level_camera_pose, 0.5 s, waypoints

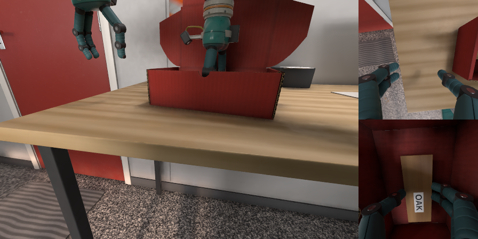R 79 63 372, 0 100 -1, 39 1 92, 49, tips 0 -33 145, 12 33 147, -12 33 147. L -186 -24 420, 5 99 16, 93 1 -37, 80, tips 0 49 145, 12 -48 147, -12 -48 147. Base. Camera 94, 0 35 94, 100 0 0
R520516343500600499539501592049t500500500i500500500m500500500 L454494355505599516593501463080t500500500i500500500m500500500 B500500500

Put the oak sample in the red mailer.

R520519343500600500539500592034t500528491i500478495m500478495
